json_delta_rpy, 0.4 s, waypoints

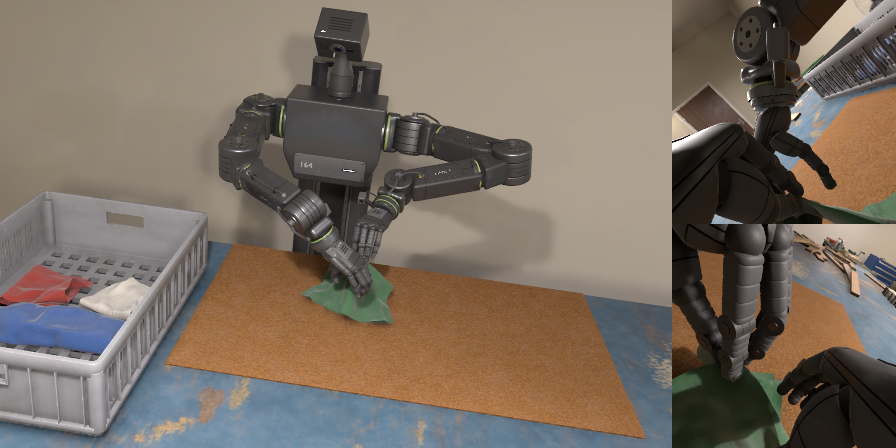R 571 114 76, -24 7 -97, 29 96 0, 50, tips 13 8 105, 18 71 105, 3 71 105, -10 71 102, -23 73 92. L 519 121 123, 43 -16 -89, -83 31 -45, 0, tips 11 -32 105, 19 -41 105, 2 -39 106, -11 -39 102, -23 -40 92. Base. Camera 1873 167 807, -91 -7 -41, -12 99 10

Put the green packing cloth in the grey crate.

{"right": {"position": {"x": -13.5, "y": 2.7, "z": -19.2}, "rotation": {"roll": 1.0, "pitch": 3.6, "yaw": 0.0}, "grip": 0.62, "thumb": {"thumb_x": 0.1, "thumb_y": -0.3, "thumb_z": 0.0}, "index": {"index_x": 0.0, "index_y": 0.2, "index_z": 0.0}, "middle": {"middle_x": 0.0, "middle_y": 0.1, "middle_z": 0.0}, "ring": {"ring_x": 0.0, "ring_y": -0.2, "ring_z": 0.0}, "little": {"little_x": 0.0, "little_y": -0.9, "little_z": -0.3}}, "left": {"position": {"x": 0.0, "y": 0.0, "z": 0.1}, "thumb": {"thumb_x": 2.8, "thumb_y": -21.4, "thumb_z": -8.4}, "index": {"index_x": -2.9, "index_y": 11.2, "index_z": -5.1}, "middle": {"middle_x": 1.9, "middle_y": 6.1, "middle_z": -3.1}, "ring": {"ring_x": 0.0, "ring_y": -0.3, "ring_z": 0.0}, "little": {"little_x": 0.1, "little_y": -0.7, "little_z": 0.0}}, "base": {"forward": 0.0, "left": 0.1, "turn_left": 0.0}}
